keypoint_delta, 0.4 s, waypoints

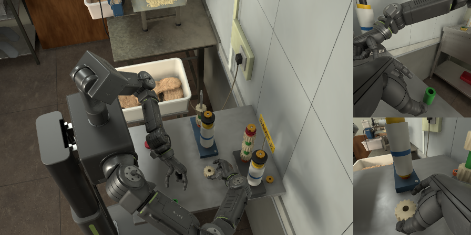R 86 1428 765, -67 69 26, 36 0 93, 39, tips 13 3 104, 13 74 106, 6 37 62, -8 34 55, -18 33 50. L -61 1400 679, -14 70 -70, -98 0 20, 37, tips 13 -5 105, 12 -72 105, 5 -37 62, -8 -34 55, -18 -32 50. Base. Camera 1476, -3 81 59, 100 4 0

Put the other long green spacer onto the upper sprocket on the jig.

R499499501503502504500502496t500500500i500500500m500500500r500500499l500500499 L496517467497499500506499499t500500500i500500500m500500500r500500500l500500499 B500500500
